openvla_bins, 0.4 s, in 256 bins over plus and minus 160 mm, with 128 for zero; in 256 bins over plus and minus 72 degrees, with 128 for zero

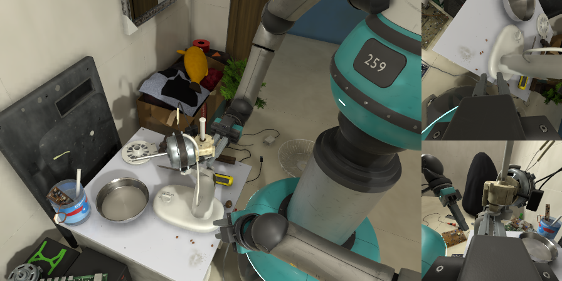R -10 50 724, -45 65 -61, -89 -35 29, 8. L 21 219 703, -38 25 89, -18 -96 20, 20. Camera 752, 6 -71 -70

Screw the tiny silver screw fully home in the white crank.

126 128 128 129 109 109 0 128 128 128 128 128 128 63
